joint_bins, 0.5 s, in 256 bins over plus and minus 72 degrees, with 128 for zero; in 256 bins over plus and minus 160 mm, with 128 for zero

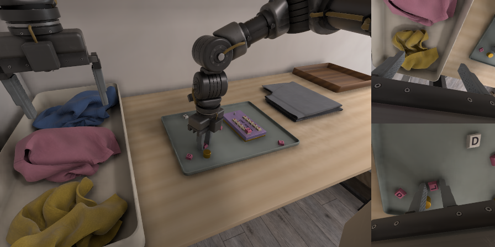R joints 95 47 -119 112 -65 -6 -26, 457 -339 18, 0 0 -100, -3 -100 0, 27. L joints 120 -11 -116 70 -70 39 150, 550 -35 252, 0 0 -100, -36 -93 0, 110. Torso joints 690. Camera 192 21 423, 56 -58 -59, -71 -70 1

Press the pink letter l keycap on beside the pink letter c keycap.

128 128 128 128 128 128 128 0 128 128 128 128 128 128 128 255 128
